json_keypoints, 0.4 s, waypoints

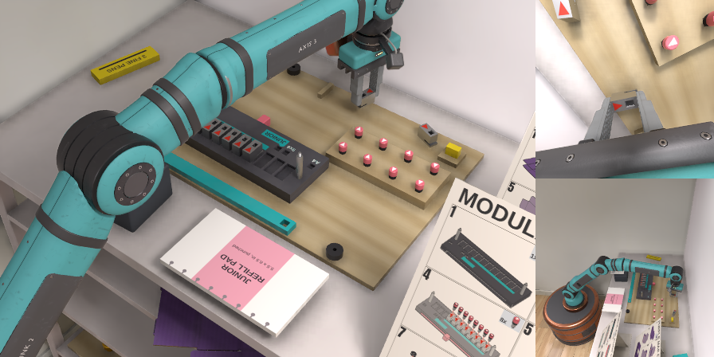R 1004 -236 878, 0 0 -100, -94 34 0, 34. Camera -62 -721 1820, 59 39 -71, 55 -84 -1
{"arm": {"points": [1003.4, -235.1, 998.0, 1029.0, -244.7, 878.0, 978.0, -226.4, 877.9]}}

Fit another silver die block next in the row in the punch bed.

{"arm": {"points": [957.4, -182.5, 1038.0, 969.3, -202.0, 917.9, 944.2, -163.1, 918.0]}}
